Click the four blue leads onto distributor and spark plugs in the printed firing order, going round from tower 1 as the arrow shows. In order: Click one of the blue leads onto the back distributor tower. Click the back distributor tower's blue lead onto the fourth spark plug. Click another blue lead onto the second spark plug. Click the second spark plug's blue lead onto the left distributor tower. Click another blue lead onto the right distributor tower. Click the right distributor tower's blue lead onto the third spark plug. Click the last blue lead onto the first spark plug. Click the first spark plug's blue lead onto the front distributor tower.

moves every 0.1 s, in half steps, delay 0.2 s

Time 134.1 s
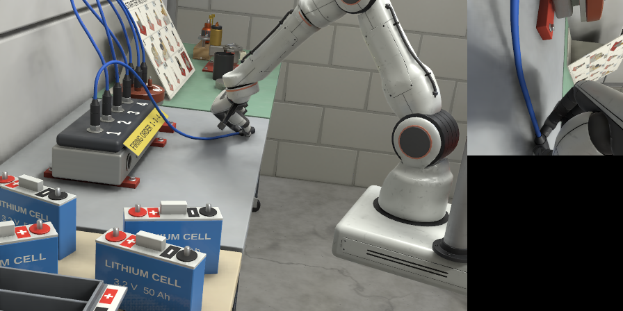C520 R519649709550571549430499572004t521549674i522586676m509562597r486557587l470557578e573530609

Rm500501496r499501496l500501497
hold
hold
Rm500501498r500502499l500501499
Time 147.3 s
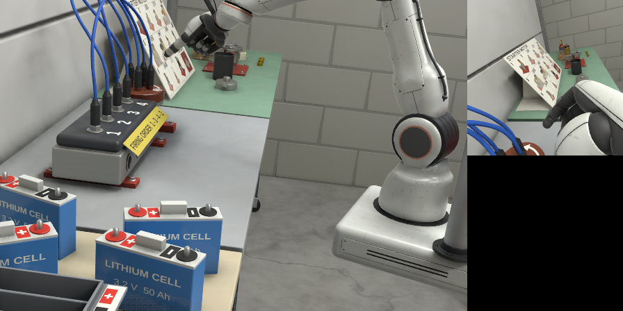C520 R465588703429568518521496598039t521526676i521609678m509563600r486558588l469556580e585521599

R506494495r500500503l500500502
R502498499r500500503l500500503
hold
Rr500499502
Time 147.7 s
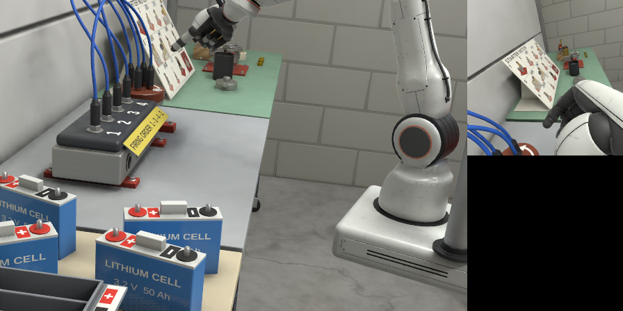C520 R469584702430569517520496598041t521524676i522609678m509562605r486558591l469556582e590519596

Rr500499502l501500501
hold
hold
hold
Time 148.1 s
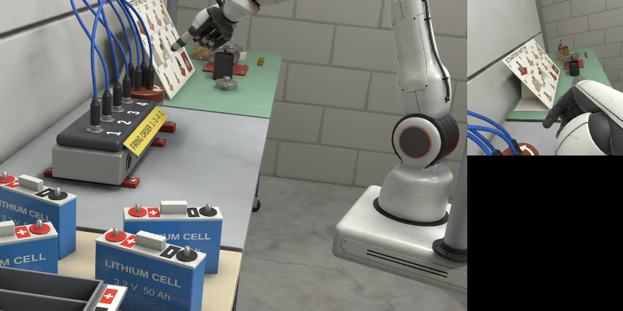C520 R469584702430569517520496598041t521524676i522609678m509562605r486557594l470556584e590519596

hold
hold
hold
hold
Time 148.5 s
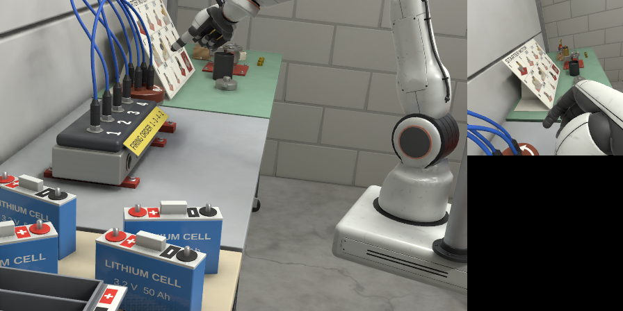C520 R469584702430569517520496598041t521524676i522609678m509562605r486557594l470556585e590519596

done
